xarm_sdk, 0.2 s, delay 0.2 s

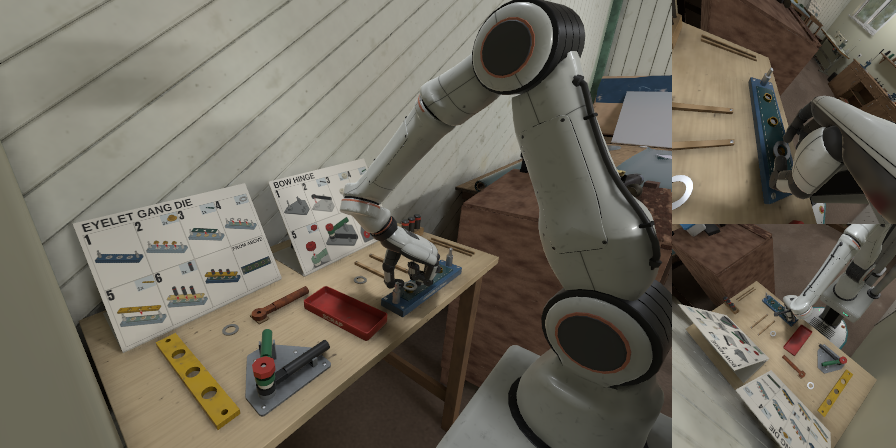R 457 -179 38, 0 -2 -100, -61 -79 2, 16, tips 24 40 155, 25 91 157, 9 63 94, -14 59 84, -31 57 76. Base. Camera 52 484 546, 66 -64 -39, -71 -71 -2
arm.set_servo_cartesian([456.9, -178.8, 37.9, 179.1, -0.4, -37.4])
arm.set_gripper_position(100)
arm.move_thumb(24.4, 39.6, 155.0)
arm.move_index(24.9, 90.9, 156.8)
arm.move_middle(9.0, 62.9, 93.7)
arm.move_ring(-13.9, 59.0, 83.7)
arm.move_little(-30.6, 57.4, 75.8)
base.move(0.0, 0.0, 0.0)

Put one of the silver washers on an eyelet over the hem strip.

arm.set_servo_cartesian([456.7, -177.8, 35.2, 179.1, -0.4, -37.4])
arm.set_gripper_position(6)
arm.move_thumb(24.5, 43.0, 153.9)
arm.move_index(25.5, 87.1, 155.2)
arm.move_middle(9.0, 63.1, 93.6)
arm.move_ring(-14.1, 59.4, 83.4)
arm.move_little(-30.2, 57.5, 75.9)
